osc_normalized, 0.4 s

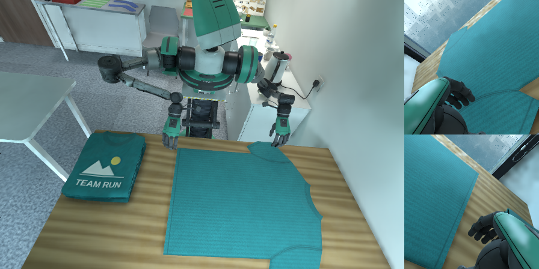R 437 -137 100, -1 0 -100, 100 -9 -1, 53, tips 15 13 125, 21 81 126, 4 82 126, -12 82 122, -28 83 109. L 368 379 97, 0 0 -100, -100 0 0, 54, tips 15 -12 125, 21 -81 125, 4 -82 126, -12 -82 122, -28 -83 109. Base. Camera 992 -67 829, -64 6 -76, -2 99 10

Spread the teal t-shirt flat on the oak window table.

[0.016, 0.150, -0.167, -0.007, -0.004, 0.122, 0.14, 0.000, 0.031, 0.000, 0.000, -0.028, 0.000, 0.000, -0.033, 0.000, 0.000, -0.026, 0.000, 0.000, -0.036, -0.001, -0.036, -0.039, -0.138, 0.000, 0.000, 0.000, 0.13, 0.000, -0.035, 0.000, 0.000, 0.027, 0.000, 0.000, 0.033, 0.000, 0.000, 0.026, 0.000, 0.000, 0.036, -0.001, 0.000, 0.000, 0.000]
